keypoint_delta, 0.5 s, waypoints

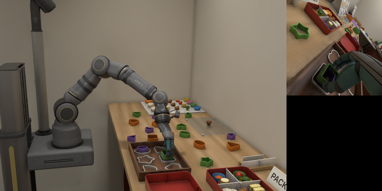R 102 503 1110, -2 100 0, 19 0 -98, 39, tips 13 14 104, 17 65 105, 3 65 105. Base. Camera 547, 0 24 97, 100 -1 0

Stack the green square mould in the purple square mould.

R499510500503500486498500515t500507499i500496499m500498499 B500500500
